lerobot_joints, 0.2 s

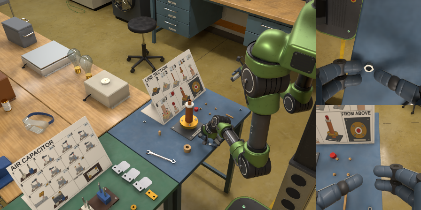R joints 35 -10 116 56 -101 49, 472 -318 1081, 64 6 -77, 9 -100 0, 15, tips 0 -17 129, 12 16 130, -12 16 131. L joints -35 -15 96 -25 -50 -118, 363 31 883, -3 -21 -98, 98 19 -7, 16, tips 0 17 129, 12 -16 130, -12 -16 130. Torso joints 830. Base. Camera -233 1056 2200, 52 -54 -66, -74 -67 -4
{"right_j1.pos": 35.4, "right_j2.pos": -10.1, "right_j3.pos": 115.6, "right_j4.pos": 55.8, "right_j5.pos": -101.5, "right_j6.pos": 48.5, "right_grip.pos": 12, "right_thumb_x.pos": 0.0, "right_thumb_y.pos": -16.5, "right_thumb_z.pos": 129.0, "right_index_x.pos": 11.5, "right_index_y.pos": 15.7, "right_index_z.pos": 130.3, "right_middle_x.pos": -11.5, "right_middle_y.pos": 16.0, "right_middle_z.pos": 130.7, "left_j1.pos": -35.4, "left_j2.pos": -15.2, "left_j3.pos": 95.6, "left_j4.pos": -24.6, "left_j5.pos": -49.8, "left_j6.pos": -118.2, "left_grip.pos": 12, "left_thumb_x.pos": 0.0, "left_thumb_y.pos": 16.6, "left_thumb_z.pos": 129.2, "left_index_x.pos": 11.5, "left_index_y.pos": -16.5, "left_index_z.pos": 130.2, "left_middle_x.pos": -11.5, "left_middle_y.pos": -16.0, "left_middle_z.pos": 130.3, "t1.pos": 830.2, "forward.pos": 0.0, "left.pos": 0.0, "turn_left.pos": 0.0}

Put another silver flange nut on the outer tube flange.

{"right_j1.pos": 35.4, "right_j2.pos": -10.1, "right_j3.pos": 115.7, "right_j4.pos": 55.8, "right_j5.pos": -101.5, "right_j6.pos": 48.5, "right_grip.pos": 12, "right_thumb_x.pos": 0.0, "right_thumb_y.pos": -15.9, "right_thumb_z.pos": 129.0, "right_index_x.pos": 11.5, "right_index_y.pos": 15.8, "right_index_z.pos": 130.2, "right_middle_x.pos": -11.5, "right_middle_y.pos": 16.2, "right_middle_z.pos": 130.8, "left_j1.pos": -35.7, "left_j2.pos": -15.2, "left_j3.pos": 95.5, "left_j4.pos": -25.0, "left_j5.pos": -50.2, "left_j6.pos": -117.3, "left_grip.pos": 6, "left_thumb_x.pos": 0.0, "left_thumb_y.pos": 11.7, "left_thumb_z.pos": 129.2, "left_index_x.pos": 11.5, "left_index_y.pos": -11.5, "left_index_z.pos": 130.2, "left_middle_x.pos": -11.5, "left_middle_y.pos": -11.2, "left_middle_z.pos": 130.3, "t1.pos": 830.2, "forward.pos": 0.0, "left.pos": 0.0, "turn_left.pos": 0.0}
